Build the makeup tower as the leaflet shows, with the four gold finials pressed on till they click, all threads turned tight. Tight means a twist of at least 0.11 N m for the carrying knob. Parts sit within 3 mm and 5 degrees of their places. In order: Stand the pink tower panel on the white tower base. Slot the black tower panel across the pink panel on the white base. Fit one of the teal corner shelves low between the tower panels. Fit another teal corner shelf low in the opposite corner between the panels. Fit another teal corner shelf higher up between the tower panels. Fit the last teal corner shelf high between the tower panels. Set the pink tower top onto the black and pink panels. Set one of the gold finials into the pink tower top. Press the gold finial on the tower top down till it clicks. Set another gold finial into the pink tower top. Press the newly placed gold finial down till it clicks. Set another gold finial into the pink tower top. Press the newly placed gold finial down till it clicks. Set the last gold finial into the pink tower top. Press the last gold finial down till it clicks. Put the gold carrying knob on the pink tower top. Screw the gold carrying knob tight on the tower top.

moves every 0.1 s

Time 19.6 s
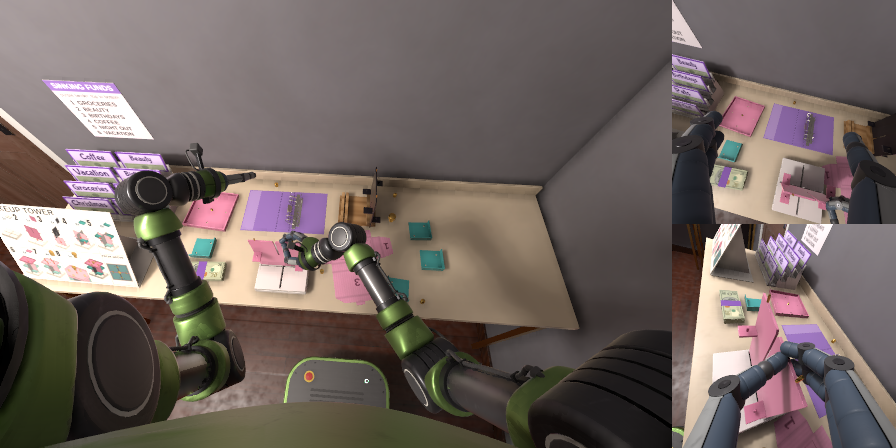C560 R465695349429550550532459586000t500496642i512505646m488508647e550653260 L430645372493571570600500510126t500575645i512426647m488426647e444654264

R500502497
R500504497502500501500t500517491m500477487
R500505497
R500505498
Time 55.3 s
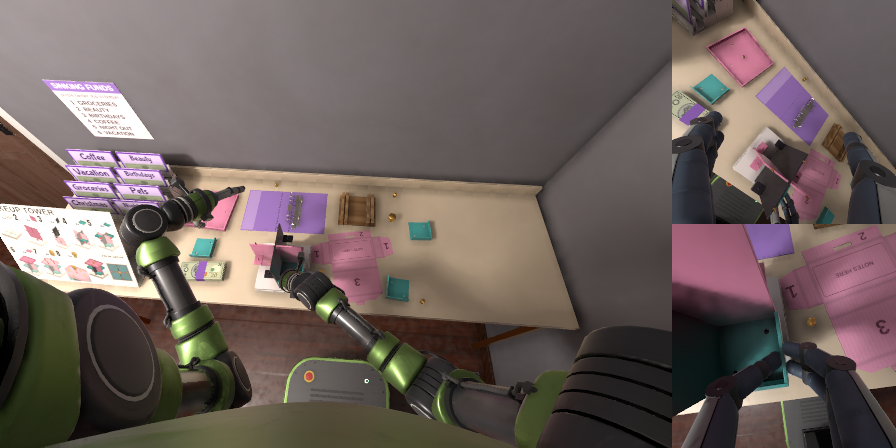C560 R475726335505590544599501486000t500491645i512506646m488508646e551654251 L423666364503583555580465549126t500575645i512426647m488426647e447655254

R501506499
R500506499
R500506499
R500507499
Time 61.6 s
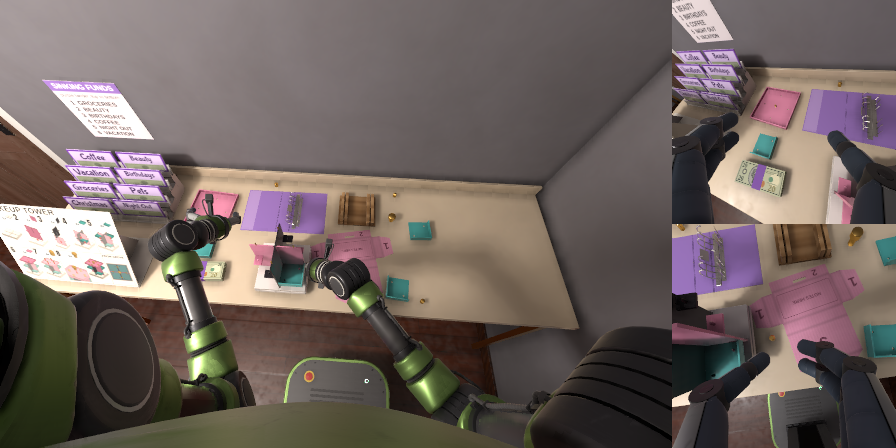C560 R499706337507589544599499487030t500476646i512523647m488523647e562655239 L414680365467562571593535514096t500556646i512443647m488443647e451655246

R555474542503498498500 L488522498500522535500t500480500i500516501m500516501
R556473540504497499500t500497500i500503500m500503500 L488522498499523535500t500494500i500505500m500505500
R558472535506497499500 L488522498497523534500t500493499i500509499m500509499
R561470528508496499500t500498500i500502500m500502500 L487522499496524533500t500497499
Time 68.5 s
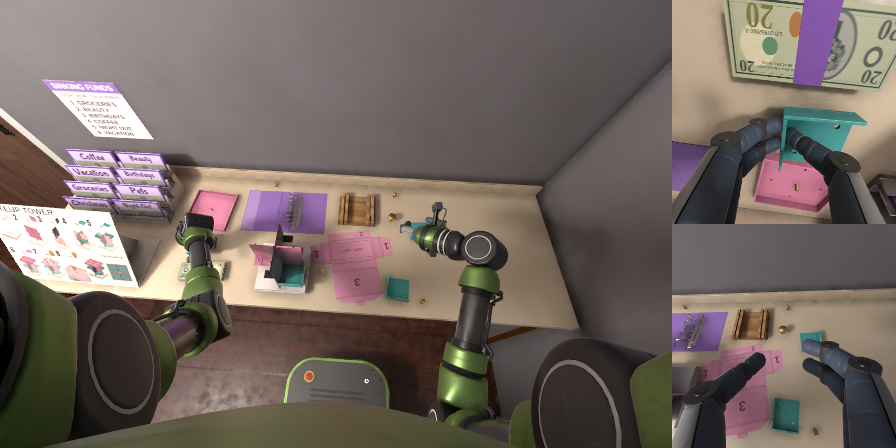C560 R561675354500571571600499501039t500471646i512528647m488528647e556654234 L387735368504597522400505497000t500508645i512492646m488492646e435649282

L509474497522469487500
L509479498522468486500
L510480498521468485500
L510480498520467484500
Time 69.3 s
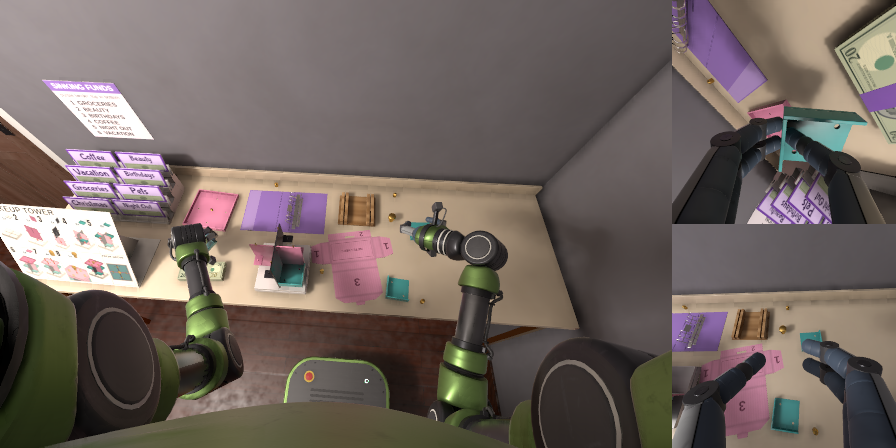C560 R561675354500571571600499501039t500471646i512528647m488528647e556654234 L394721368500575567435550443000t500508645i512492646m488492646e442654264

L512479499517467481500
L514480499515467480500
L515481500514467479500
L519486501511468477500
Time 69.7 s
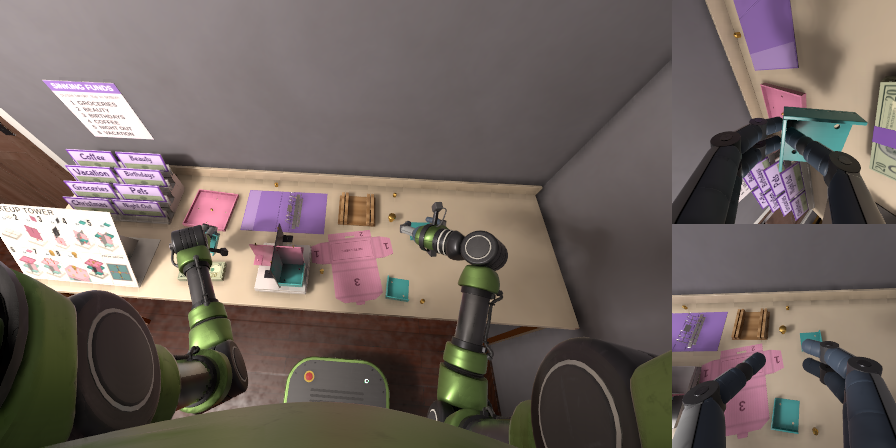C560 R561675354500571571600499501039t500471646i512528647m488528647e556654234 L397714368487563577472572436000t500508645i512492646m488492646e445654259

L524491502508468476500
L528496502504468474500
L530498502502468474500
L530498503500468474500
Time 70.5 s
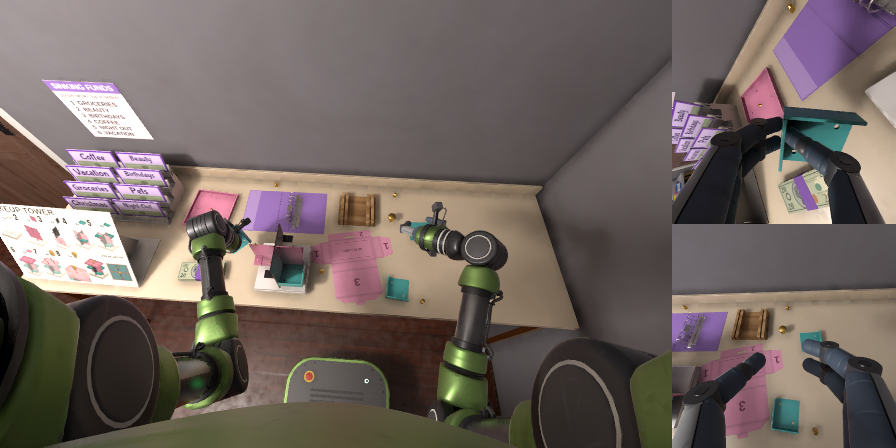C560 R561675354500571571600499501039t500471646i512528647m488528647e556654234 L415712370471574561560564451000t500508645i512492646m488492646e445654262

L526503504483470477500
L524505505478472479500
L522508504475473480500
L520509504473474482500
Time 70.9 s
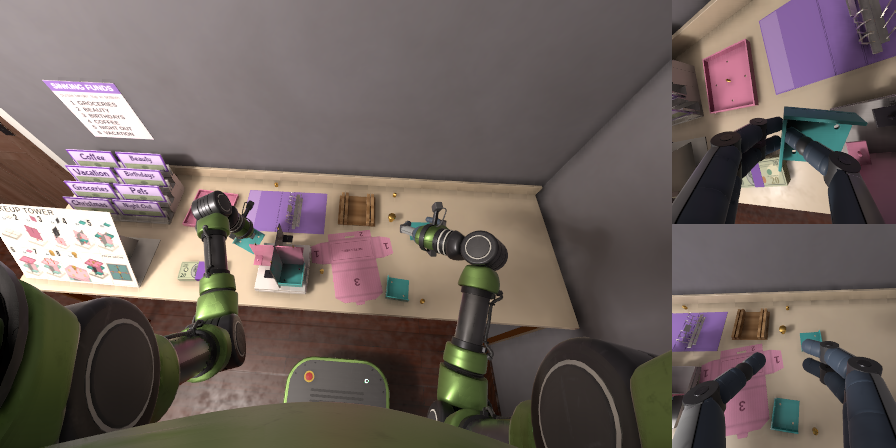C560 R561675354500571571600499501039t500471646i512528647m488528647e556654234 L424714371475591533586536465000t500508645i512492646m488492646e443652275

L519510503472475482500
L520512501473476483500
L521514497475478484500
L522517490481484488500
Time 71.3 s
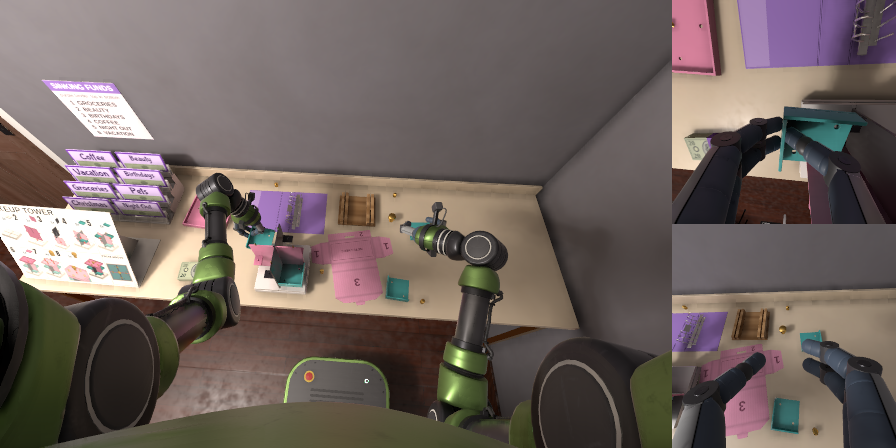C560 R561675354500571570600499501039t500471646i512528647m488528647e556654234 L431719371489599498598510484000t500508645i512492646m488492646e439645292

L521517484489491493500
L515513485495496497500
hold
L503501496
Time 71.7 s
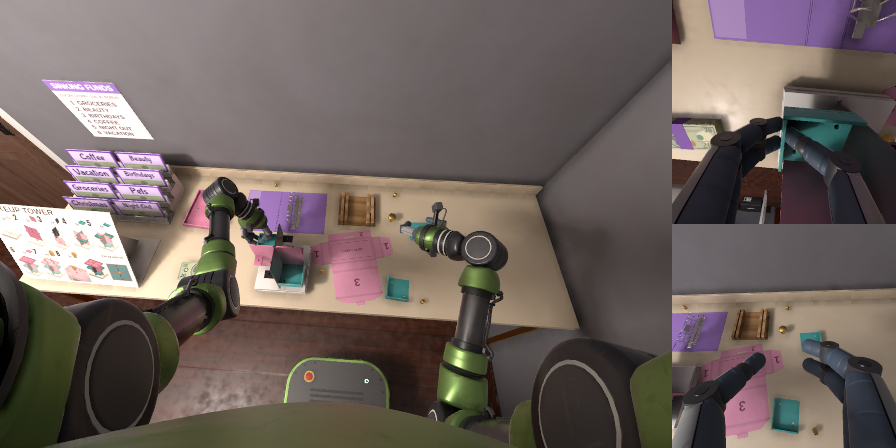C560 R561675354500571571600499501039t500471646i512528647m488528647e555654234 L436723367496599487600503492000t500508645i512492646m488492646e439644294

hold
hold
hold
hold
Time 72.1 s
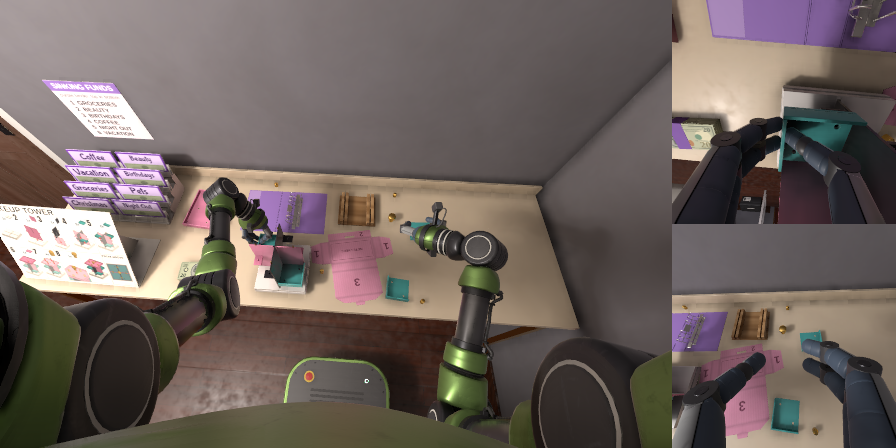C560 R561675354500571570600499501039t500471646i512528647m488528647e556654234 L437724367496599487600503492000t500508645i512492646m488492646e439645294

hold
hold
L500500498500500499500
L500502497
L500504497501499498500
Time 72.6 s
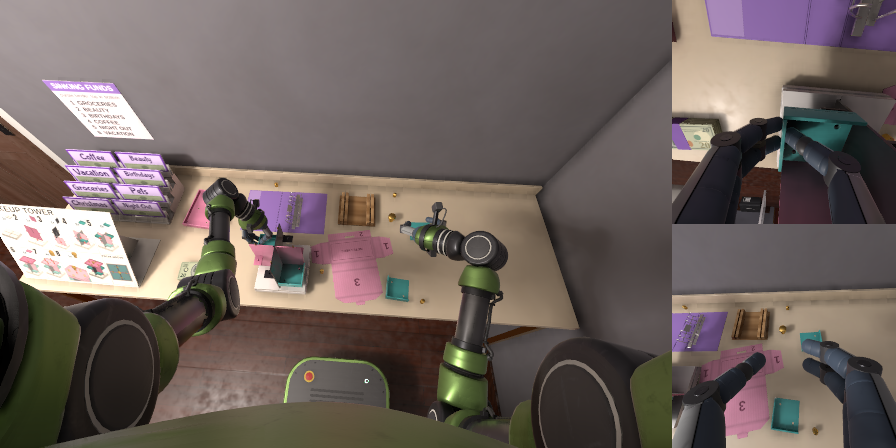C560 R561675354500571571600499501039t500471646i512528647m488528647e555654234 L436724366497599487600502492000t500508645i512492646m488492646e439645294

L500504496501499498500
L499505497i500511495m500510496
L499505497500500499500
L500505498
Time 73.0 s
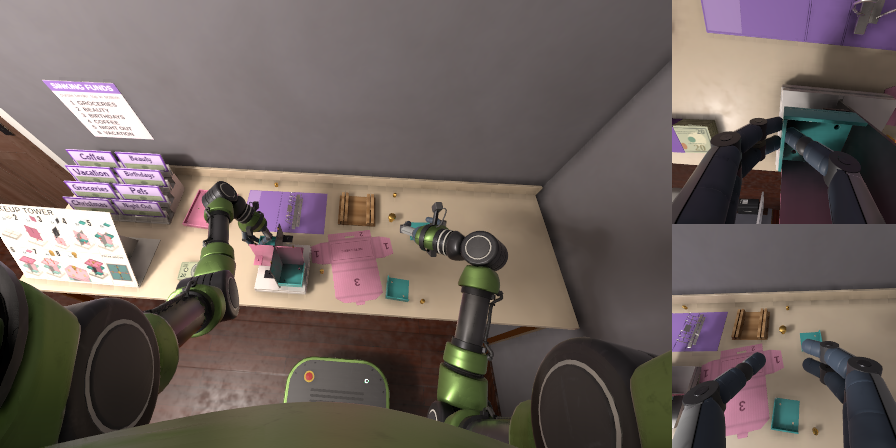C560 R561675354500571571600499501039t500471646i512528647m488528647e556654234 L436726366499599488600500493000t500508645i512492646m488492646e439645293

L500505499
L500505499
L500506499
L500506499
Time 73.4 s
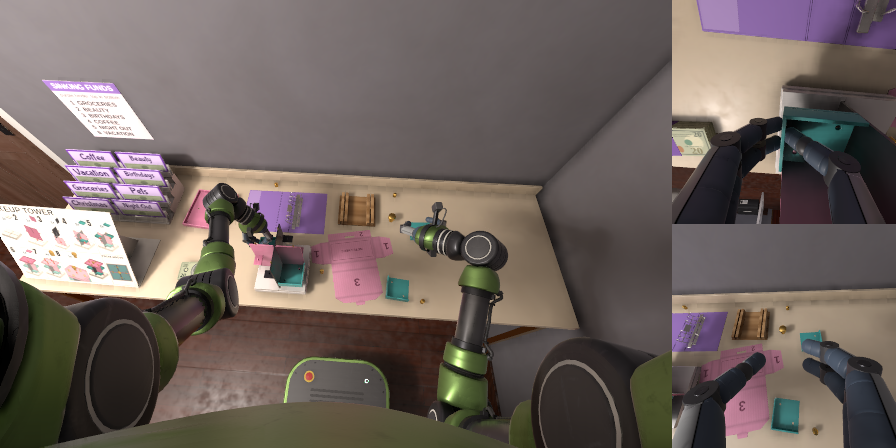C560 R561675354500571571600499501039t500471646i512528647m488528647e555654234 L436728366499599488600500493000t500508644i512492646m488492646e438644294

L501506499
hold
L500502499
L500501499
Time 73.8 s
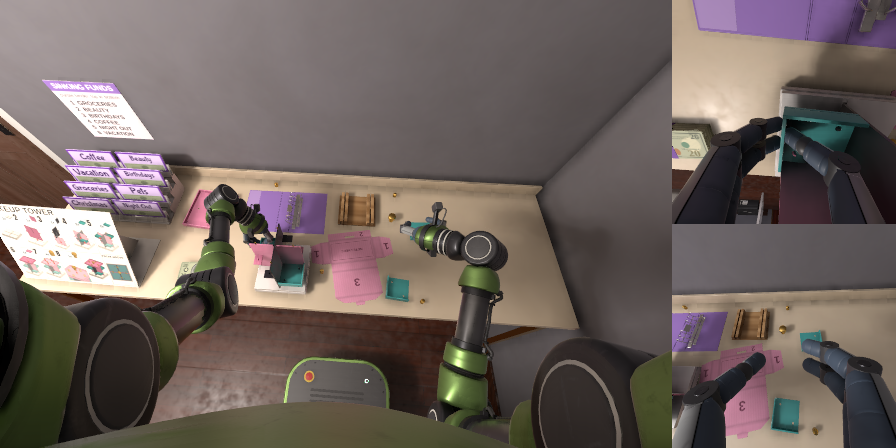C560 R561675354500571571600499501039t500471646i512528647m488528647e555654234 L436729366499599487600500493000t500507644i512492647m488492646e438644295

hold
hold
L500498499
L500496499t500491496i500509496m500508497
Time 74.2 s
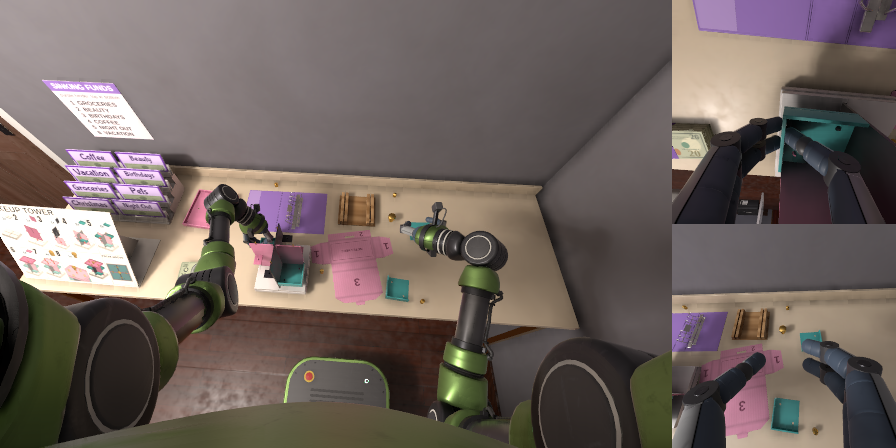C560 R561675354500571571600499501039t500471646i512528647m488528647e555654234 L436729366499599487600500493000t500507644i512492647m488492646e438644295

L500495499t500497499i500503499m500503499
L500494499t500501500i500499500m500499500
Lt500502500i500498500m500498500
Lt500503500i500496500m500497500
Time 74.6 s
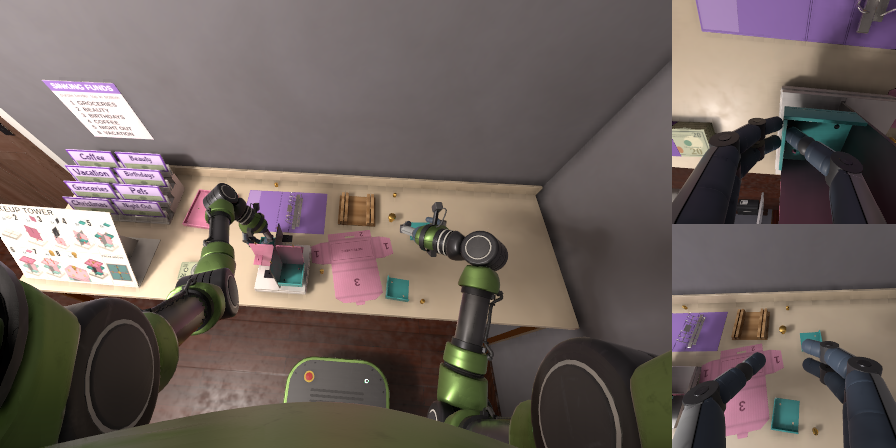C560 R561675354500571571600499501039t500471646i512528647m488528647e555654234 L436728366499599488600500493003t500510645i512490647m488490647e438644294

Lt500503500i500495500m500496500
Lt500509500i500491500m500492500
Li500493500
hold
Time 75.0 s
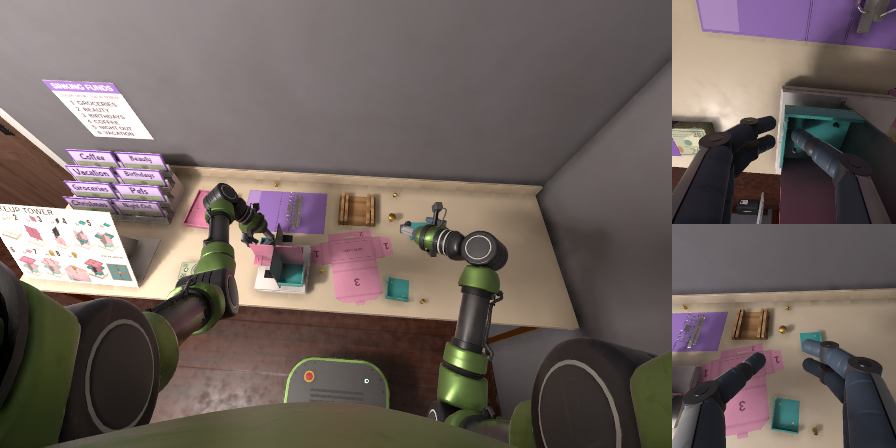C560 R561675354500571571600499501039t500471646i512528647m488528647e556654234 L436728366499599488600500493018t500518645i512482647m488483647e438644294

Lm500497500
hold
hold
L499485502
L497470506t500501501
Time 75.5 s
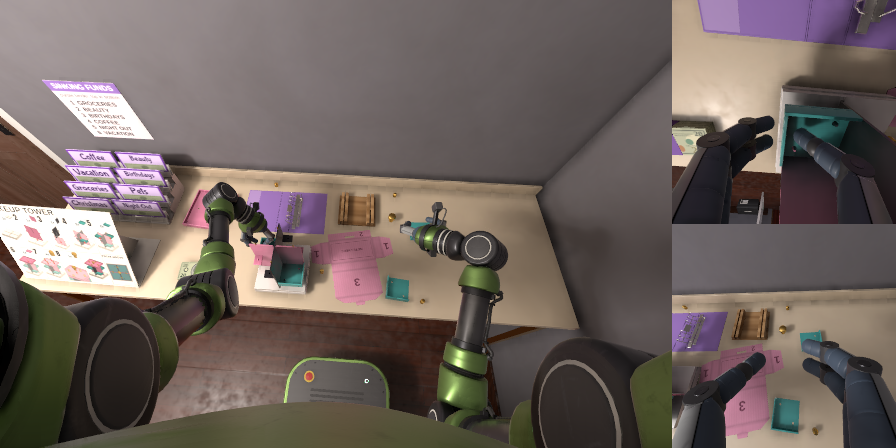C560 R561675354500571571600499501039t500471646i512528647m488528647e556654234 L436726366499599488600500493021t500519645i512481647m488481647e438644294

L492458516501500500500
L488453525504499501500t500501500i500499500m500499500
L493447533511497503500
L503442535519495505500t500501500i500498500
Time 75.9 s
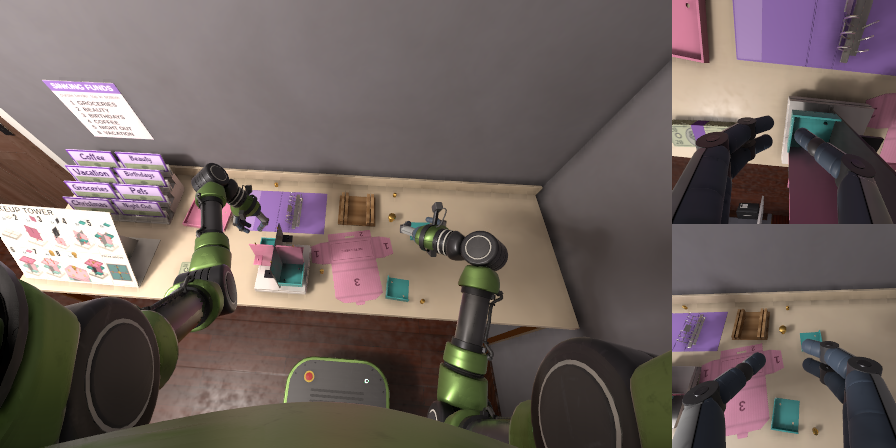C560 R561675354500571570600499501039t500471646i512528647m488528647e556654234 L433710375497600494600502495023t500520645i512480647m488480647e438643296

L519439531525493507500i500499500m500499500
L533440524528493507500t500502500i500498500m500498500
L550450510526495505500i500499500
L563464496522498502500t500502500i500498500m500498500
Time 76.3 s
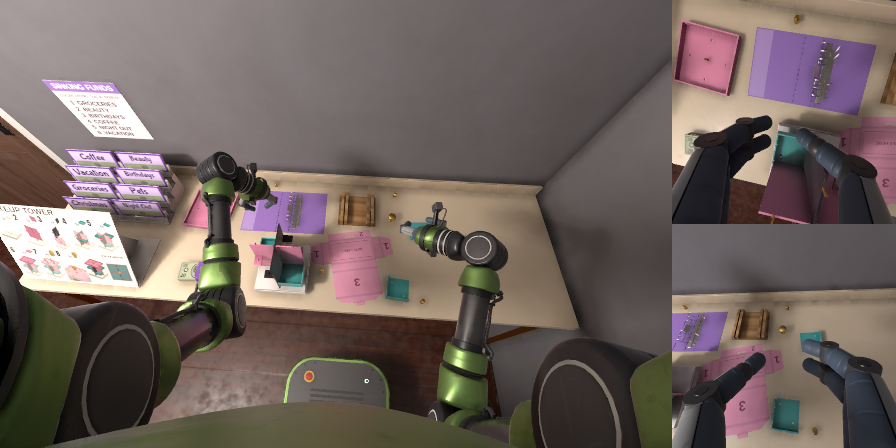C560 R561675354500571571600499501039t500471646i512528647m488528647e555654234 L444692383490597523599510503026t500522645i512479647m488479647e443648286

L571479483516501499500i500499500
L574490475512502497500t500502500i500499500m500499500
L574496470509503496500i500499500m500499500
L574499468508504496500m500499500
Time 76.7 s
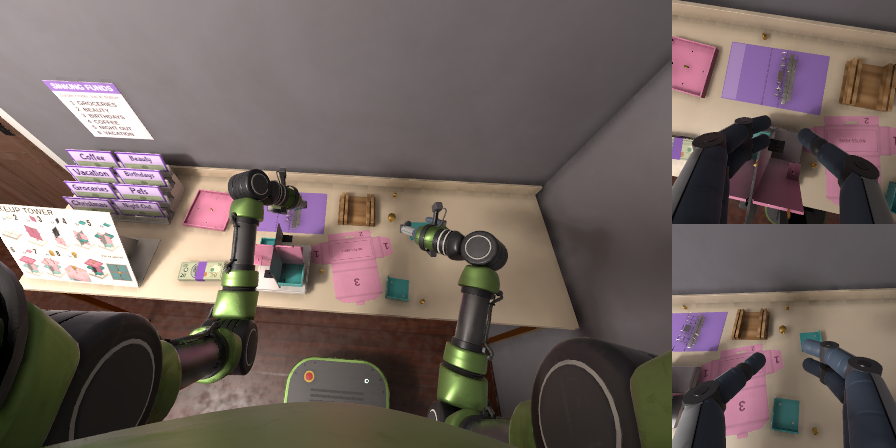C560 R561675354500571570600499501039t500471646i512528647m488528647e555654234 L469688376493593537600507502029t500524645i512478647m488477647e449653272

L574501467507504496500t500501500i500499500m500499500
L573503466506504496500t500501500i500499500m500499500
L571508465504504496500m500499500
L569513463503505496500t500501500i500499500m500499500
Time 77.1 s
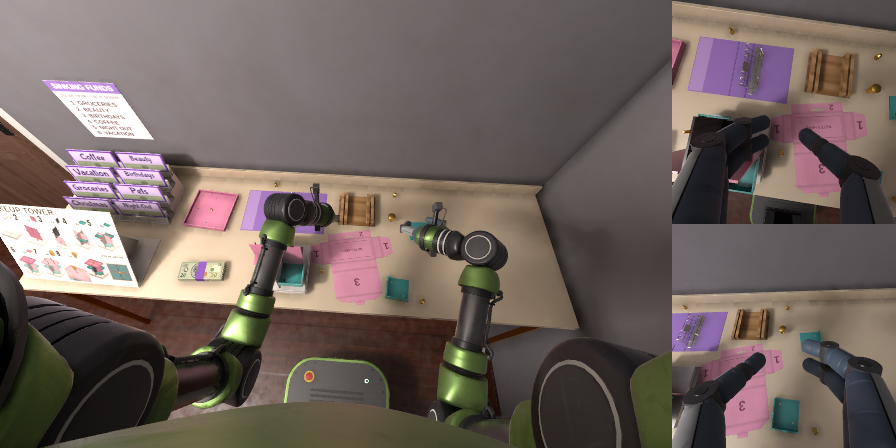C560 R561675354500571571600499501039t500471646i512528647m488528647e555654234 L493689365498590543600503498031t500525646i512477647m488476647e451654262

L566521461501505497500
L564527460499505497500
L559533459497505498500
L556537458495505499500i500499500m500499500
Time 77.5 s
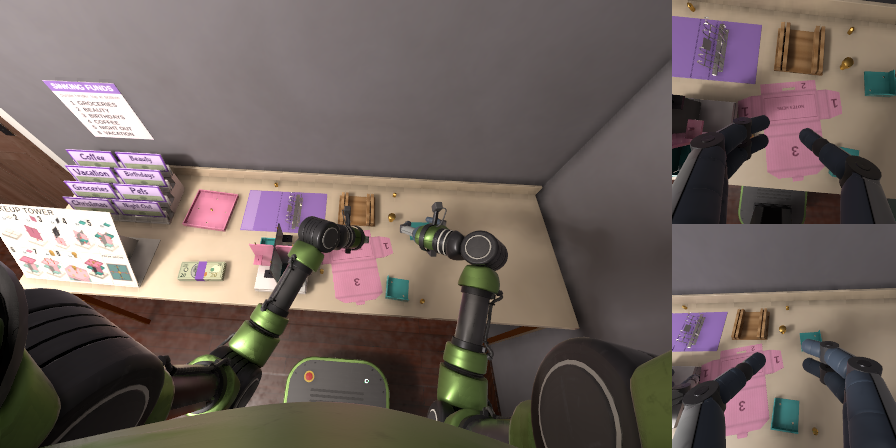C560 R561675354500571570600499501039t500471646i512528647m488528647e555654234 L514699352502591542600501493032t500526646i512476647m488476647e451655257

L553540457494505500500
L553542457494504500500
L552542458494504500500
L552543458494504499500
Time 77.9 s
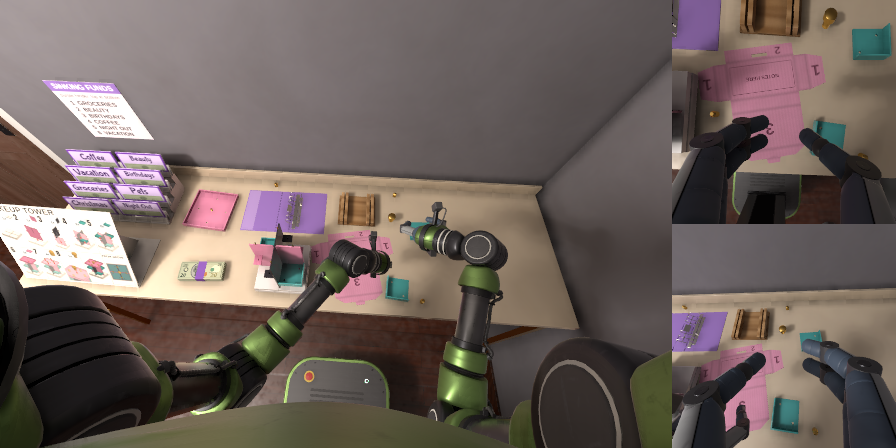C560 R561675354500571570600499501039t500471646i512528647m488528647e555654234 L532713338503593535599501488033t500526646i512475647m488475647e453655258

L550544459494505499500
L545545462494504499500
L532545472496503500500
L518543483
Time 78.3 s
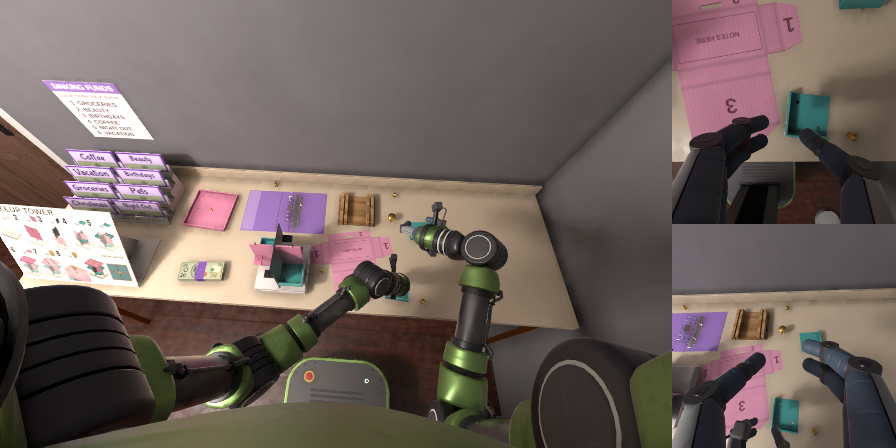C560 R561675354500571571600499501039t500471646i512528647m488528647e555654234 L545728327504595530599501484033t500526646i512475647m488475647e459654261

L507531492
hold
hold
hold
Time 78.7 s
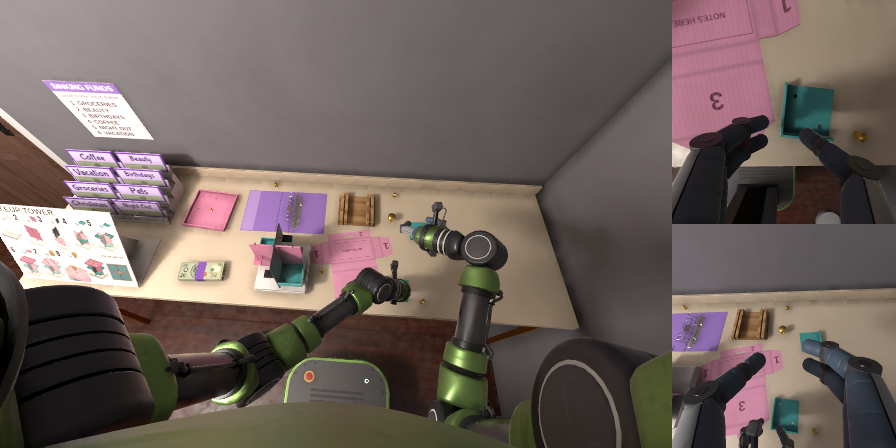C560 R561675354500571571600499501039t500471646i512528647m488528647e555654234 L547734326504595529599500484033t500526646i512475647m488475647e461653263

hold
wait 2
L499508502t500497499i500503499m500503499
L499516505499501499500t500493498i500506498m500506498
L499523507t500499500i500502500m500502500
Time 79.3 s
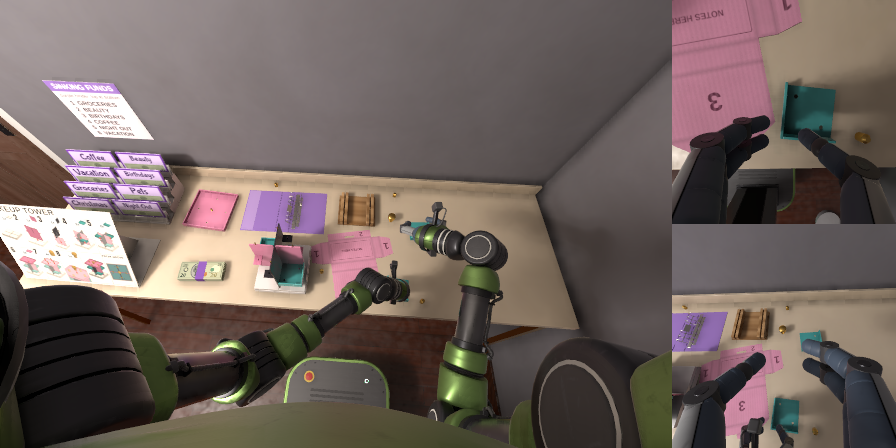C560 R561675354500571571600499501039t500471646i512528647m488528647e555654234 L547736327505596529599500484028t500523645i512478646m488477646e462653264

L499524507t500496499i500504499m500504499
L499522506t500499501i500501501m500501501
L500518505t500497500i500502500m500502500
L499511503t500493498i500506499m500506499
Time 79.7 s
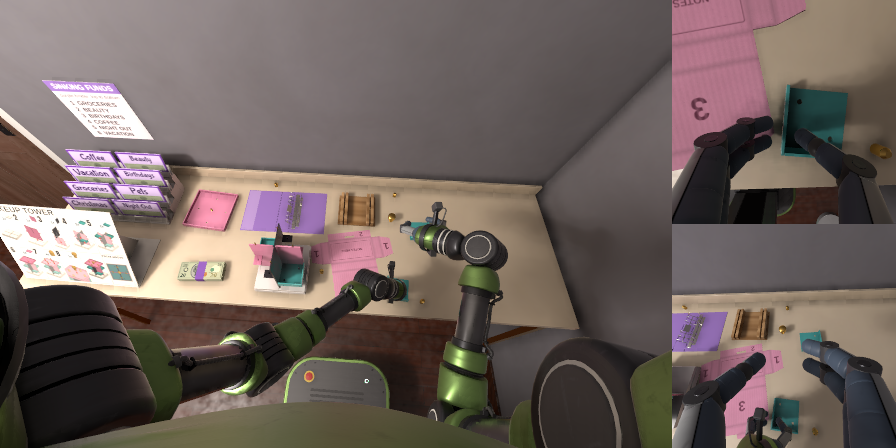C560 R561675354500571570600499501039t500471646i512528647m488528647e555654234 L546744329505596528599499483023t500520645i512480646m488480646e466652267

L500505501t500499500i500502500m500502500
Lt500494498i500506498m500505498
Lt500500502i500502501m500502501
Lt500499502i500503501m500503501
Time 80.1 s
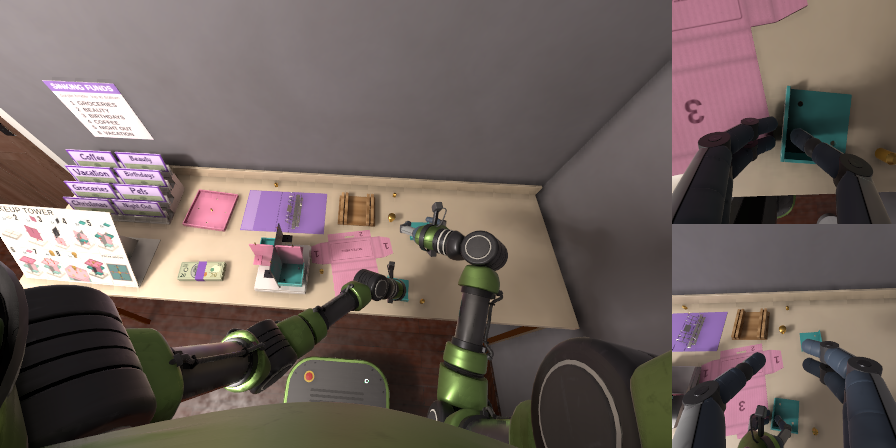C560 R561675354500571571600499501039t500471646i512528647m488528647e555654234 L547745329506596528599499483013t500515644i512485645m488484645e467651268

Lt500499501i500502501
Lt500496500i500504500m500504500
Lt500495500i500505500m500505500
Lm500505500
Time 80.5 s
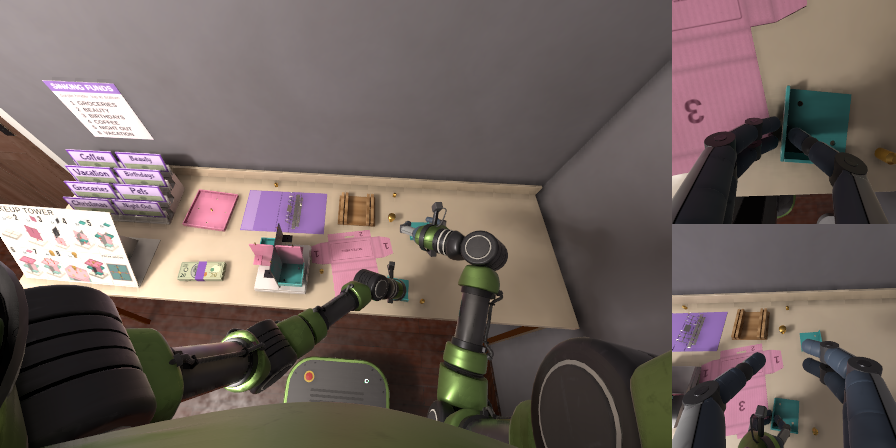C560 R561675354500571571600499501039t500471646i512528647m488528647e555654234 L547745329506596528599499483008t500513645i512488646m488488646e467651268

Lt500496500i500505500m500505500
Lt500501500i500505500m500505500
Lt500499500i500501500m500501500
Lt500495498i500504498m500504498
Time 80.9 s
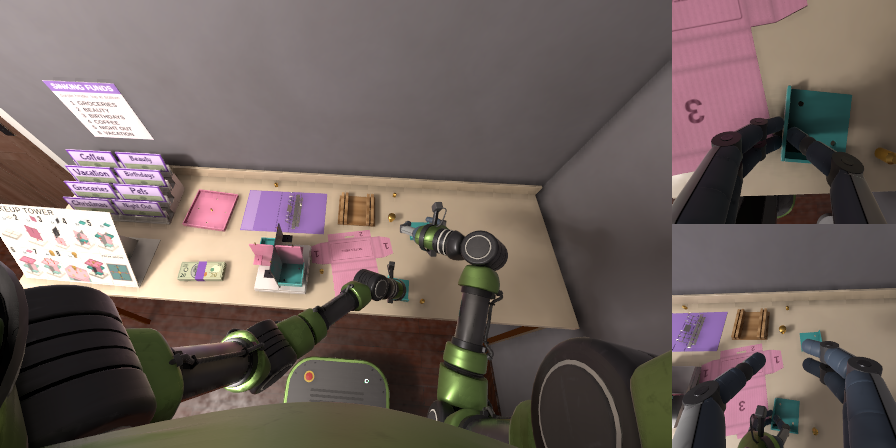C560 R561675354500571571600499501039t500471646i512528647m488528647e555654234 L547745329506596528599499483002t500511645i512492647m488492647e467652268

Lt500492497
Lt500491497i500505498m500506498
Lt500492497i500506498m500506498
Lt500492496i500507497m500507497
Lt500491496i500508497m500508497
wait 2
L499485500
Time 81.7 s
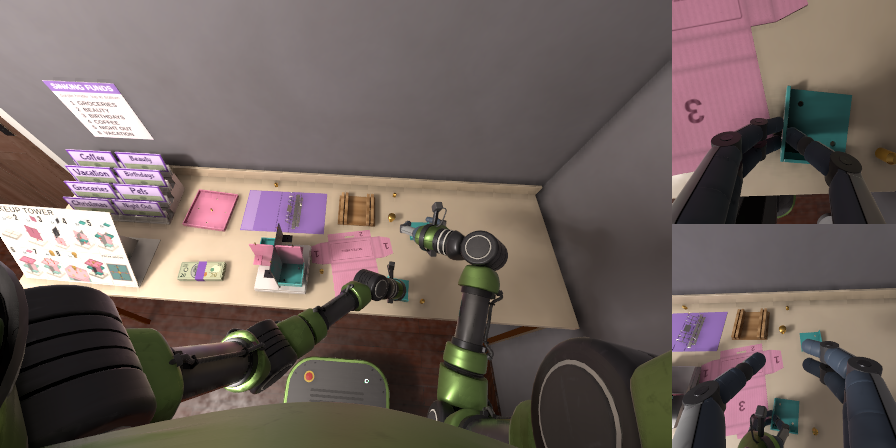C560 R561675354500571571600499501039t500471646i512528647m488528647e555654234 L547745329505596528599499483000t500509645i512492646m488492647e467651268

L497470500
L487454500
L475446499
L463442499500499500500t500490495i500509496m500509496
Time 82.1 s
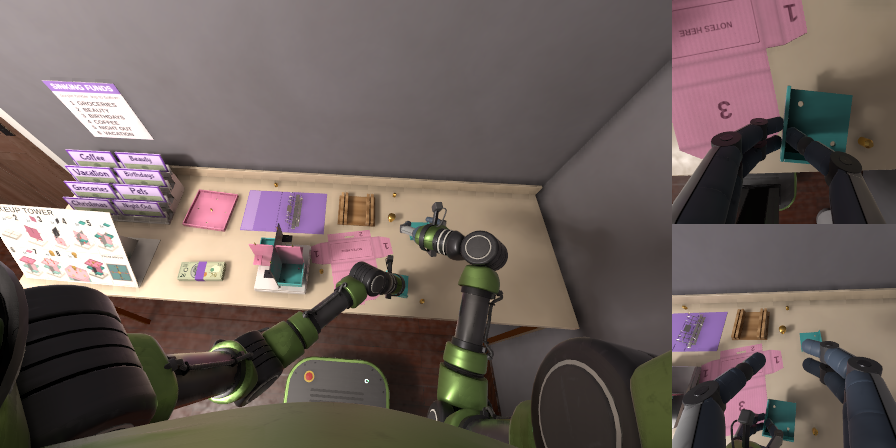C560 R561675354500571571600499501039t500471646i512528647m488528647e555654234 L542731329506596528599499483000t500509645i512492646m488492647e460653263

L455441500t500488495i500510496m500510496
L452441501500498501500t500487494i500511495m500511495
L450441501
L450441501500498501500
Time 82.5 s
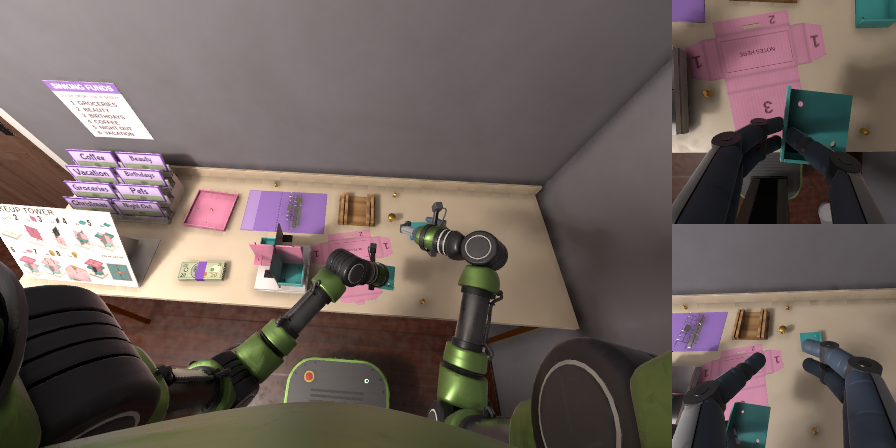C560 R561675354500571571600499501039t500471646i512528647m488528647e555654234 L527711330505596528599499485000t500508645i512493646m488492646e450655254

L450441500
L449442500501498501500
L448444500
L444448500500498501500
